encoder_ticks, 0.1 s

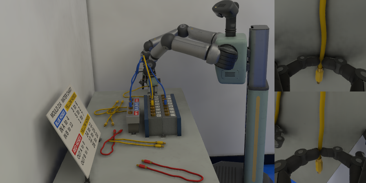R joints 108 24 -129 69 -58 46 -170, 617 -175 38, -18 30 -93, 61 -71 -35, 0, tips 0 -10 128, 23 83 142, 0 7 132, -23 77 145. L joints 108 -9 -127 70 -62 35 -98, 549 -37 1, -11 6 -99, 5 -100 -6, 2, tips 0 12 128, 23 -95 136, 0 -8 130, -23 -90 140. Torso joints 621. Base. Camera 28 2077 726, 28 -91 -30, -96 -28 -5
3276,2316,577,2831,1385,2575,113,0,0,-10,128,23,83,142,0,7,132,-23,77,145,3273,1946,598,2845,1348,2447,937,2,0,12,128,23,-95,136,0,-8,130,-23,-90,140,621,0,0,2048

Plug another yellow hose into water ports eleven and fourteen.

3324,2324,602,2900,1354,2507,186,0,0,6,116,23,78,145,0,-21,108,-23,77,146,3323,2000,632,2924,1345,2418,954,0,0,-5,117,23,-91,139,0,17,110,-23,-91,139,621,0,0,2048
